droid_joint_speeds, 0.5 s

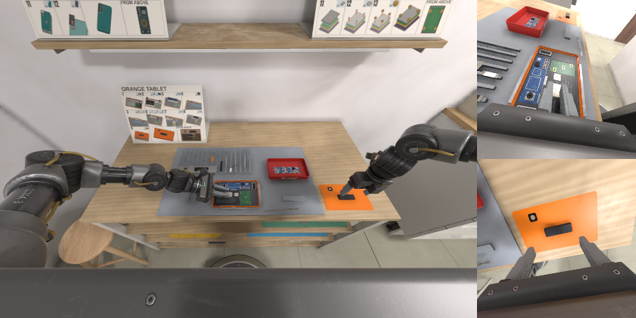R joints 98 66 -124 109 -64 -6 -50, 415 -472 79, 0 0 -100, 1 -100 0, 86. L joints 65 38 -114 101 -5 10 -129, 436 55 35, 1 -86 -51, -100 -1 0, 14. Torso joints 781. Base. Head 0 52. Camera 126 0 669, 61 0 -79, 0 -100 0

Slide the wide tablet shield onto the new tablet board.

[0.00, 0.00, 0.00, 0.00, 0.00, 0.01, 0.00, 0.22, 0.00, -0.03, -0.05, -0.04, 0.05, 0.01, 0.00, 0.87, -0.002, 0.000, 0.000, 0.000, 0.00, 0.00]
